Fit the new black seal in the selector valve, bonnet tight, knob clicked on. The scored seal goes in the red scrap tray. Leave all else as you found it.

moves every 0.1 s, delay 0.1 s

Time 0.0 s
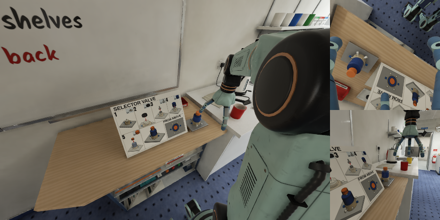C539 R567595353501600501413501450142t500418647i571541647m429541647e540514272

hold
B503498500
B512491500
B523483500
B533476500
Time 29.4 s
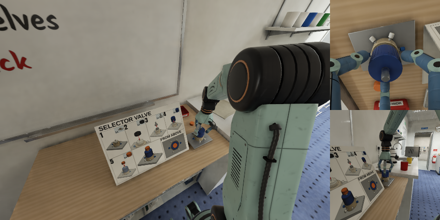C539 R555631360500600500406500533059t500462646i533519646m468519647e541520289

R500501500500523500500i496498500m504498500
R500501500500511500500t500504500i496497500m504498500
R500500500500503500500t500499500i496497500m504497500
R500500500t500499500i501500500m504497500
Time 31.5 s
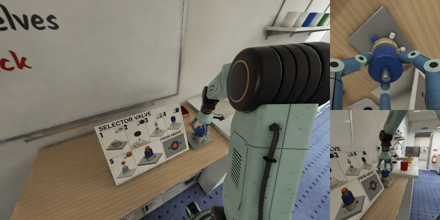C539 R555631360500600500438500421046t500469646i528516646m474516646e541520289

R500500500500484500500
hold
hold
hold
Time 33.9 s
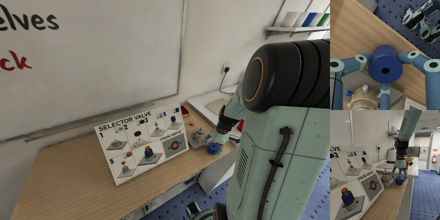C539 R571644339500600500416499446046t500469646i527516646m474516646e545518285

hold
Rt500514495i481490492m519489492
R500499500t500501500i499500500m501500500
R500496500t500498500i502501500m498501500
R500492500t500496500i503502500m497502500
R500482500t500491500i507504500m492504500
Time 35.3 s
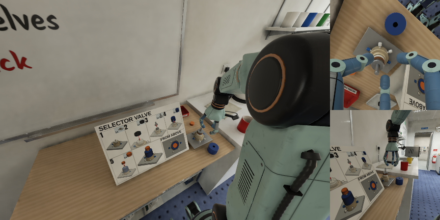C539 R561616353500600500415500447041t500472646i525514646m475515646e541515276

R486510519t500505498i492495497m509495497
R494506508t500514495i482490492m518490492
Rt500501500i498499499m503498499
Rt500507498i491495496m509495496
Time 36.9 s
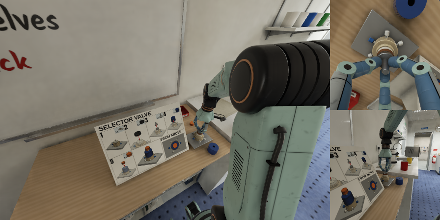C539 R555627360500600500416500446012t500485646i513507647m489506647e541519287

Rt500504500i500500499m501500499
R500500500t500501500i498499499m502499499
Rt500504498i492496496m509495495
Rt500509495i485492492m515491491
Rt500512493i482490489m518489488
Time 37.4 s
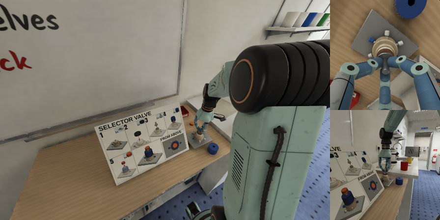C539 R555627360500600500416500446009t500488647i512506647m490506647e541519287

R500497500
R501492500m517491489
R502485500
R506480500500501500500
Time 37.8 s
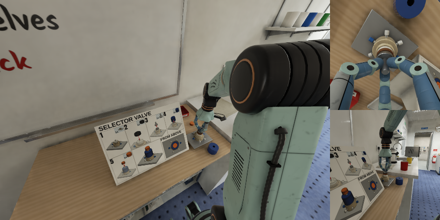C539 R555626360500600500416500446006t500489646i510506646m491505647e541519286

R519485500
R534495499500501500500
R546511499500502500500
R550524499
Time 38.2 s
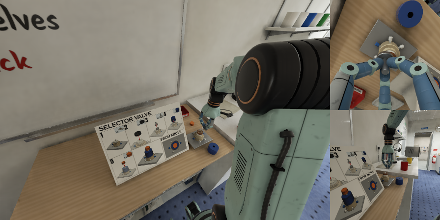C539 R564620360500600500415500448006t500489646i510506646m491505647e543518285

R547534500500502499500
R540540500
R528539499500501499500
R516534499500501499500
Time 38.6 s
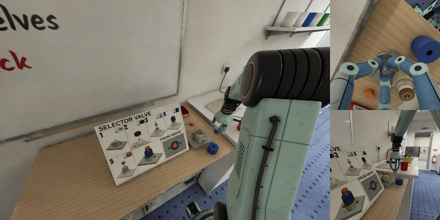C539 R584634359499600500413499450006t500489646i510506646m491505647e551523295

R506523499500501499500
R502515500
R500508500501501500500
R500505500
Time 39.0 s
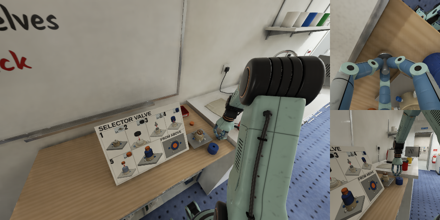C539 R588645359500600499413500451006t500489646i510506646m491505647e555527301

R500502500
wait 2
Rt500506497i492495495m509496495
R500499500t500501500i499500500m501500500
R500497500t500498500i502501500m498501500
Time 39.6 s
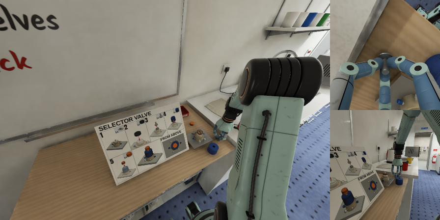C539 R588646359500600500412500452007t500488646i511506646m491505647e556527301

R500493500t500496500i503502500m496502500
R500485500t500490499i508505499m490506499
R497478500t500498500i501501500m497502500
R487472500t500488500i510506500m489506500
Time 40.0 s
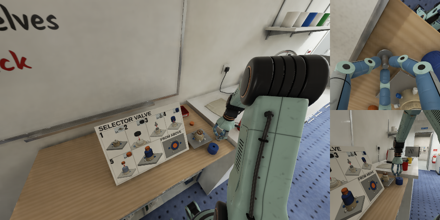C539 R588641359500600500412500452020t500482646i516509646m485509646e555526299

R474469501t500485500i513508500m487508500
R459473501t500486500
R450480501
R448487501
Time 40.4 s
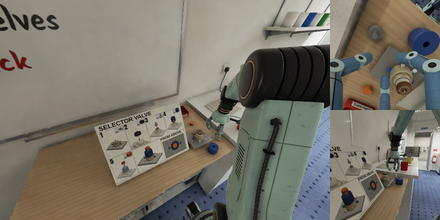C539 R574629360500600501412501452048t500468646i527516646m473516646e548521292

R453493500
R466498500
R480502501
R490502501
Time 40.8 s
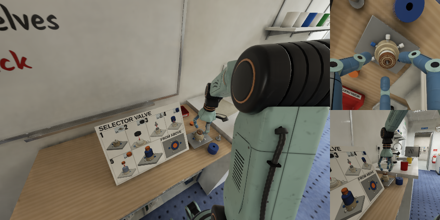C539 R557626360500600500412500452051t500467646i529517646m471517646e542519287

hold
hold
hold
R500505500
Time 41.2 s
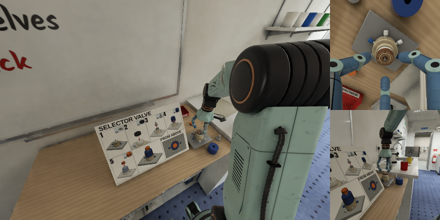C539 R555627360500600500412500452051t500467646i529517646m471517646e541519287

R500510500
R500512500
R500512500t500504500i497498500m504497500
R500510500
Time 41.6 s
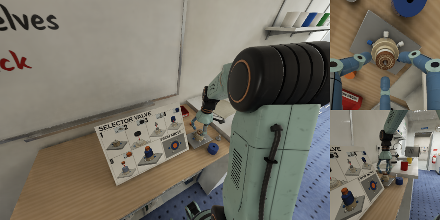C539 R555631360500600500412500452051t500467646i529517646m471517646e541520289

R500506500i497498500
R500503500t500504500i497498500m504498500
R500502500i497498500m504498500
Rt500504500i497498500m504498500
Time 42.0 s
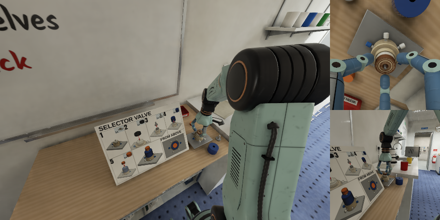C539 R555633360500600500412500452041t500472646i526515646m476514646e542521290

Rt500504500i497498500m504498500
Ri497498500m504498500
Rt500504500i497498500m504498500
Rt500504500i496498500m502499500
Rt500501499i498499499m503498498
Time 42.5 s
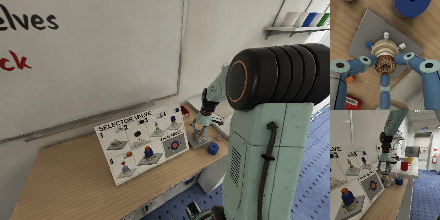C539 R555634360500600500412500452032t500477646i522513646m480512647e542521290

Rt500505498i493496497m508495496
R500497500t500509496i488493494m513492493
R500492500500502500500t500510496i487492494m514492494
R501481500500505500500m513492494
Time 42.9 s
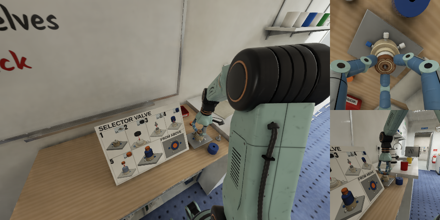C539 R555633360500600500412500452030t500477646i521512646m481511646e542520290

R500473502500508500500
R495476513500510500500
R489484528500512500500
R482496545500513500500
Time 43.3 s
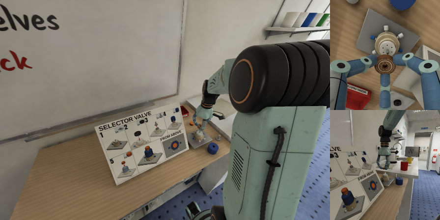C539 R554623364500600501407500464029t500477646i521512646m482511646e541519287

R477505557501514500500
R475512561501513500500
R475516562501513500500
R475518561502513501500
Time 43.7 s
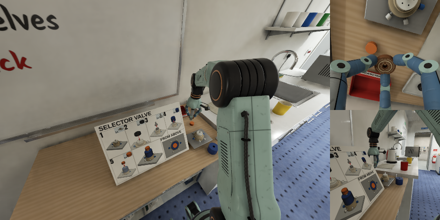C539 R544625389500600501401500484029t500477646i521512646m482511646e540529304

R475520560502513501500
R477521558502513501500
R479521553502513501500
R484517539502510501500
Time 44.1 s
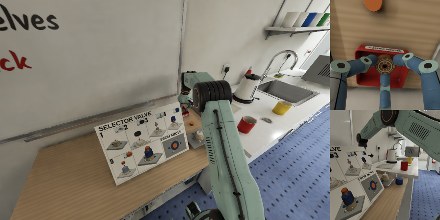C539 R534633414500600502400500504029t500477646i521512646m482511646e538550326

R490513525502507500500i489493495m511492494
R496507512501504500500
hold
R500500500
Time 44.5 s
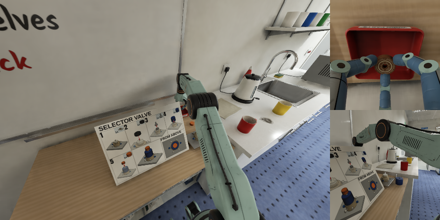C539 R530638424500600503401499513029t500477646i521511646m482511646e536567335

R500500500501500500500
hold
hold
R500505501
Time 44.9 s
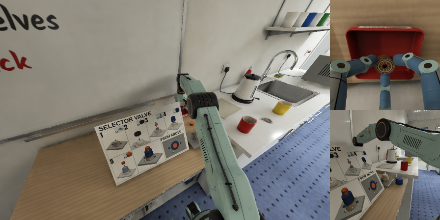C539 R530638424500600503401499513029t500477646i521511646m482511646e536567335

R501511501
R501516500t500510496m510491495
R501518500
R501516500
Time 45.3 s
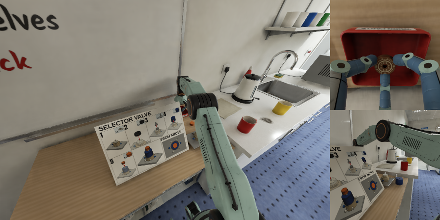C539 R531643424500600503401499513029t500477646i521511646m482511646e536568336

R500513500
R500508500
R500505500
hold
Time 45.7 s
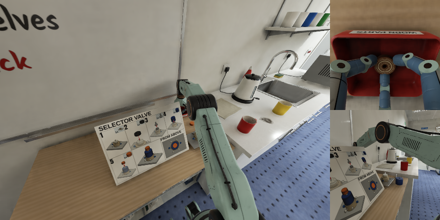C539 R531648424500600504401499513029t500477646i520512646m481510646e536570336

hold
Rt500508497i492495497m508494496
R500499500t500503499i497498499m503498499
R500496500500501500500t500499500i501501500m499501500
R500492500500503500500t500497500i503502500m497501500
R500482500499507501500t500497500m497501500
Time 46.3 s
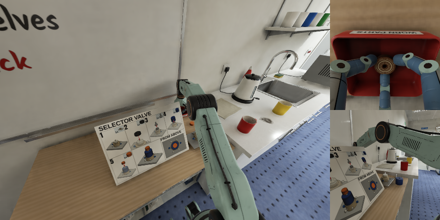C539 R531647424500600504401499514031t500476646i521512646m480511646e536569336

R498473499499511501500t500500499i500499500m500499500
R490472492499514500500t500494500i505503500m493504500
R478476483499517500500t500493500
R463485473499518500500m494504500
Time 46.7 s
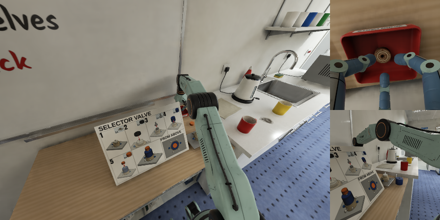C539 R529638422499600503404499529036t500474646i523513646m478512646e535566334

R453494466499518500500
R449501463499517500500i502501500
R449506462499517500500m499501500
R452511464498518500500
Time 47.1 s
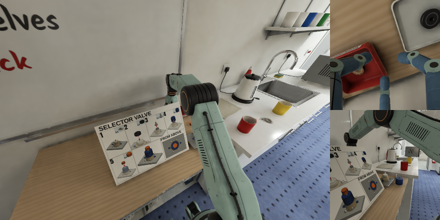C539 R509634409500600502416499554049t500467646i528516646m472516646e526552325

R457514468498518500500
R470514477499514500500
R482513486499510501500
R492507494
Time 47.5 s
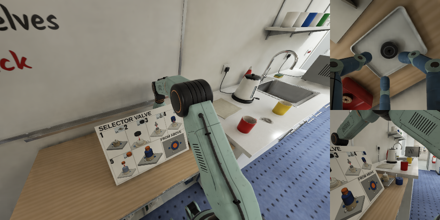C539 R491640395501600501432500573050t500467646i529517646m471516646e518547318

R498502499500501500500
R500500501500500500500
hold
R501501500
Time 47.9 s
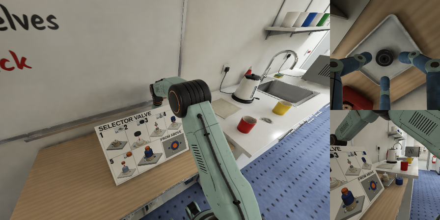C539 R489642394500600500435500576050t500467646i529517646m471516646e517547318

R501505500
R501510501
R501512501
R501512501t500504500i497498500m504498500
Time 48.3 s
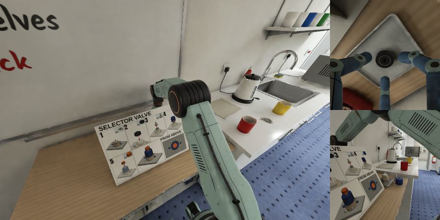C539 R489644394500600500435500576050t500467646i529517646m471516646e517548319

R500509501
R500506500m504498500
R500504500t500504500i497498500m504498500
Rm504498500
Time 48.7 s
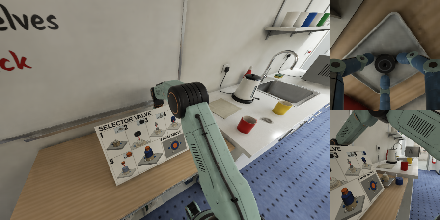C539 R489648394500600500435500576043t500471646i526515646m475515646e517550320

Rt500504501i497498501
Rt500504501i497498501m504498501
Rt500504500i497498500m504498500
Rt500506500i496498500m504497500
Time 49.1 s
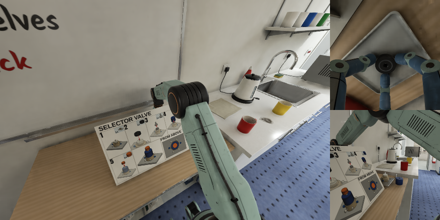C539 R489648395500600500435500576036t500475647i523513647m478513646e517550320

Rt500506500i495497500m505497500
Rt500502499i497499499m503498499
Rt500505497i492495496m508495496
R500500500t500509495i487492493m513492493
